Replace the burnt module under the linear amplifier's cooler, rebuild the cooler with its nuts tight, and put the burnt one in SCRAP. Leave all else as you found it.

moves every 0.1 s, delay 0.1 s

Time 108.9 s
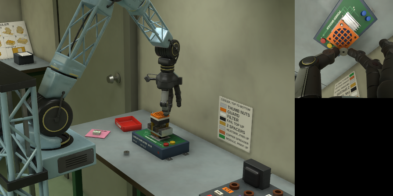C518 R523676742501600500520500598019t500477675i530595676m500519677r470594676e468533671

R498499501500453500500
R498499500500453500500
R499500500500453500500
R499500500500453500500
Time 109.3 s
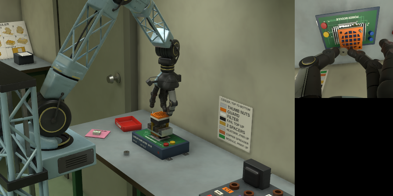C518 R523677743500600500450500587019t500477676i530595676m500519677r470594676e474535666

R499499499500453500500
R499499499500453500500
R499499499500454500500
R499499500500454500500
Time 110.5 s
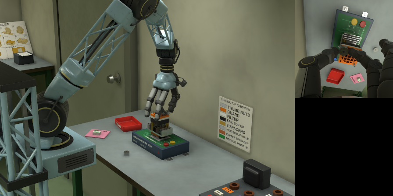C518 R522676742500600500430500429024t500475676i530595676m500521678r470594676e493544650

Rt500495499m500504499
Rt500496500m500504500
R500499500500502500500t500499500i500510495r500510495
R500499500500512500500t500500501i500516491m500502501r500519490
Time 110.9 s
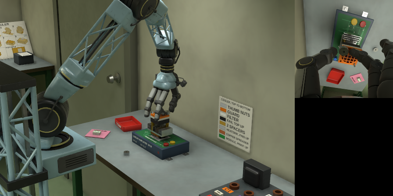C518 R522676742500600500429500430031t500471675i530599674m500525677r470598674e492543650

R500499500500524500500i500516490r500517490
R499499500500535500500i500515490r500517488
R500500500500544500500i500513490m500501500r500512491
R500500500500547500500i500509493
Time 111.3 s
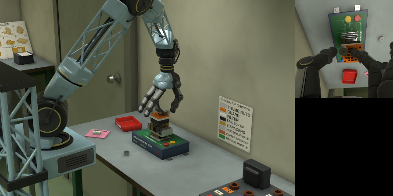C518 R523676742500600500404500473032t500471676i530619662m500526678r470620661e487540654

R500500500500548500500i500506495r500504497
R500499500500548500500r500502498
R500500500500547500500
R500500501500547500500
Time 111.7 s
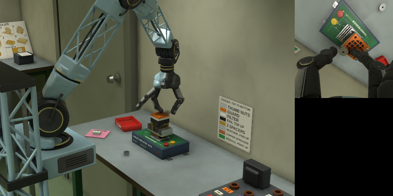C518 R523676742500600500410500544033t500471676i530624657m500527678r470624657e479536661

R500500501501548500500
R500499500501547500500
R500499499500546501500
R500500500500546501500
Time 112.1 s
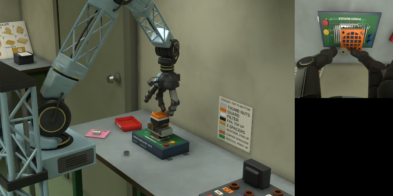C518 R523676743500600500454500589033t500471676i530624657m500527678r470625657e474535665

R500501500500546500500
R500500500500545500500
R500499500500545500500
R501500500500545500500
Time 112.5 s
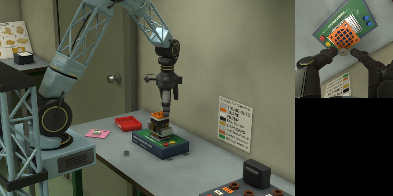C518 R523676743500600500531500595033t500471676i530624657m500527678r470625657e468533671

R500500500500545500500
R500500499500546500500
R500500499500546500500
R500500500500545500500e492499508
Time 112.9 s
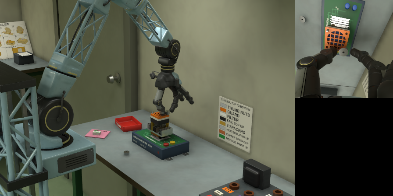C518 R523676742500600500580500560033t500471676i530624657m500527678r470625657e464533675

R500500500500545500500
R500500499500545500500
R499500500500545500500
R499500500500546500500
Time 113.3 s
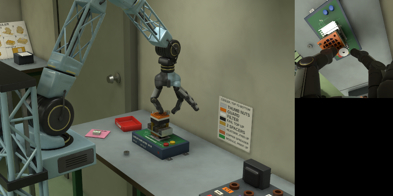C518 R523676742500600500600500495033t500471676i530624657m500527678r470625657e460532679

R500500500500546500500
R500500500500545500500
R500500500500545500500
R500500499500545500500
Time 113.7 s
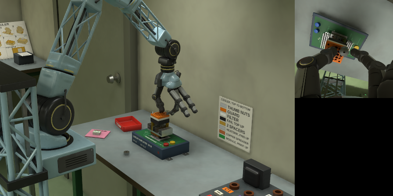C518 R523676743500600500567500426033t500471676i530624657m500527678r470625657e454533685

R500500499500545500500
R499500500500546500500
R499500500500546500500
R500500500500545500500
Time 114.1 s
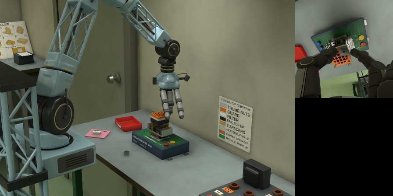C518 R522676742500600500504500400033t500471676i530624657m500527678r470625657e449533690

R500500500500545501500
R500500500500546501500
R500500500500545500500t500502500m500499500
R500501500499538500500t500506500m500495500
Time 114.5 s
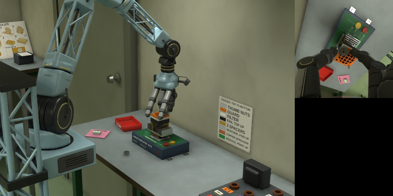C518 R522676743500600501439500421032t500471676i530624657m500527678r470625657e444535695

R500501500499530500500m500492500e487506515
R500500500500517500500t500506500m500495500
R499499500500504500500t500506500m500495500e494502505
R500500499500490500500t500503499m500497499e495502506
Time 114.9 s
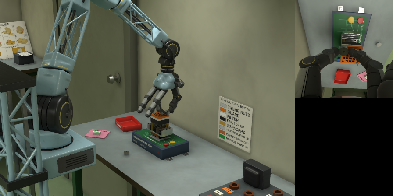C518 R522676743500600500419500441022t500476677i530624657m500521678r470625657e440537700

R500500499500477500500t500508497i500495504m500489496r500496504
R500500499500465500500t500513494i500493506m500481492r500493506e505497494
R500500499500457500500t500515494i500492506m500479492r500493506
R500499500500453499500t500516494i500492506m500479492r500492506
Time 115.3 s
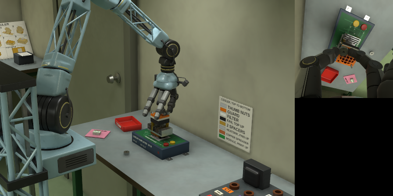C518 R522676742500600500456500410019t500477676i530618662m500519677r470619662e442536698

R500499500500452499500i500492506r500492506
R500499500500453500500i500492505r500492506
R501499500500454500500i500492505r500492505
R501499500501454500500t500514495i500492505m500478491r500492505
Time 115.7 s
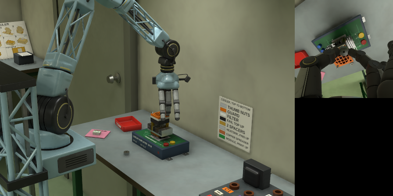C518 R522676742500600499517499401018t500478676i530609668m500520678r470611668e446534694

R501499500501455500500i500492505r500492505
R501499500500455500500i500492504r500492505
R500499501500455500500i500492504
R500499501500455500500
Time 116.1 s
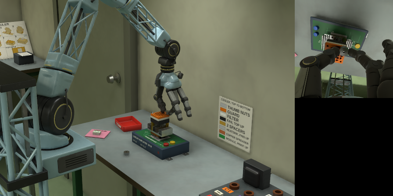C518 R523676742500600499581499442018t500478676i530599674m500520678r470600674e452533687

R500499501501455500500
R500499501501455500500
R500499502500454500500
R500499502500454500500
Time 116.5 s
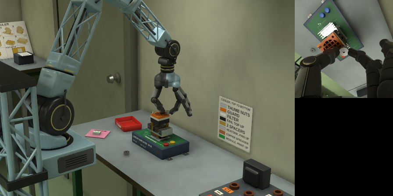C518 R523676742501600500600499498018t500478676i530596676m500520678r470599675e455532683

R500499502500455500500
R500499502500455500500
R499499502500455500500
R499499502500455500500
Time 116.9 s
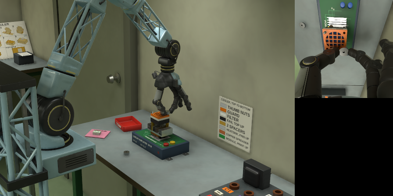C518 R523676742501600500572500569018t500478676i530596676m500519678r470599675e461532678

R499499502500455500500
R499499502500454501500
R499499502500454501500
R498499501500455500500
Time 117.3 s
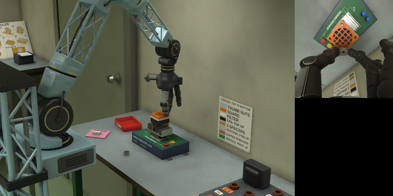C518 R523676742500600500511500599018t500477676i530596676m500519678r470599675e466533673

R498499501500455500500
R498499501500455500500
R498499501500455500500
R498499500500454500500
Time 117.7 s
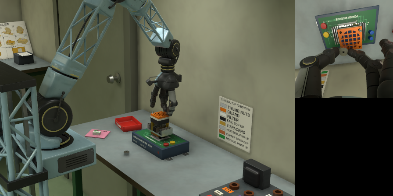C518 R523676743500600500453500588018t500477676i530596676m500519678r470599675e470533670

R499499500499453500500
R499499500499453500500
R499499500500453500500
R499499499500453500500
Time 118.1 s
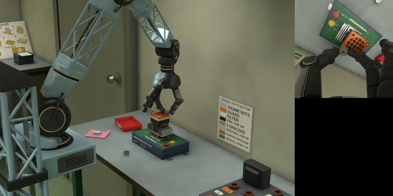C518 R523676743500600500407500536018t500477676i530596676m500519678r470599675e475535665

R499499499500453500500
R500499500500453500500t500513495i500499500m500482493
R500499499500453500500t500506498m500493497
R500499500500452500500t500499500i500501500m500500501
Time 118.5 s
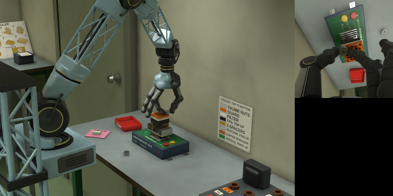C518 R522676742500600500406500465019t500477676i530595676m500519678r470599675e481537659

R500499500500463500500i500501500m500501500
R500499500500483500500t500499500
Rt500499500
Rt500498500m500501499
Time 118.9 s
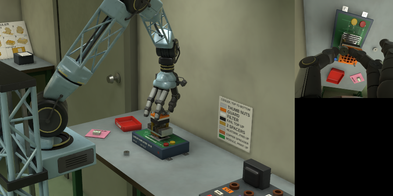C518 R522676743500600500430500429023t500475676i530596676m500522678r470599675e487540655

Rt500494499i500507497m500505499r500506497
Ri500517490m500506499r500514491
Rt500497499i500517490m500504500r500518488
Rt500499500i500516489r500516488
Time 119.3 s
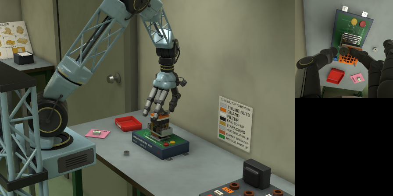C518 R522676743500600500429500429033t500471676i530607670m500526677r470608670e486540655

R500500499500508500500i500513490r500512491
R500500500500520500500i500510492r500507494
R499500500500530500500r500504496
R500500500500537500500r500502498
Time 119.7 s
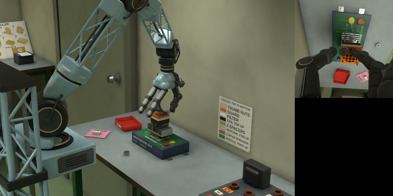C518 R522676742500600500413500451034t500470676i530623658m500527678r470623659e484538657

R500500500501541500500i500501499
R500500500500542500500r500501499
R500499500500542500500
R500500501500541500500
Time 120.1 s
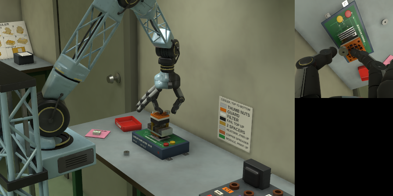C518 R522676742500600500400500504034t500470676i530624657m500527678r470624657e479536661

R500500500500541500500
R500500500500541500500
R500500500500537500500t500504500m500497500
R500500500500531500500t500507500m500493500
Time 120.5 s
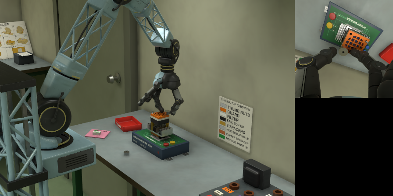C518 R522676743500600500426500567033t500471676i530624657m500527678r470624657e473534667

R500500500500520500500t500510500m500490500
Rt500503499i500499501m500496499r500499501
R500500500500492500500t500508497i500494505m500489496r500496504
R499500500500480500500t500515494i500493506m500479491r500493506
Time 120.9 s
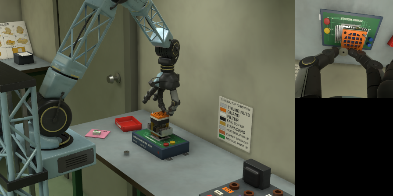C518 R523676743500600500435500576021t500476676i530623659m500520677r470623658e472534668

R499500500500469500500t500518493i500492506m500476489r500492506
R500499500500462500500t500519493i500492506m500475489r500492506
R500499500500458500500i500492506r500492506
R500499500500457500500t500519493i500492505r500492505
